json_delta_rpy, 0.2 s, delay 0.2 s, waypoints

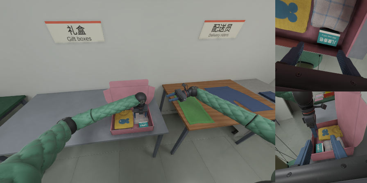R 693 -317 293, -4 97 -26, 100 4 0, 44. L 632 -72 160, 0 0 -100, 4 -100 0, 80. Base. Camera 150 -12 818, 78 -6 -62, -8 -100 0

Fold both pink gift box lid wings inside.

{"right": {"position": {"x": 2.3, "y": -1.1, "z": -1.7}, "rotation": {"roll": -0.1, "pitch": 0.0, "yaw": 0.2}}, "left": {"position": {"x": 1.7, "y": 3.8, "z": 9.2}, "rotation": {"roll": -0.1, "pitch": 0.2, "yaw": -0.1}, "grip": 0.70}, "base": {"forward": 0.0, "left": -0.5, "turn_left": 0.0}}
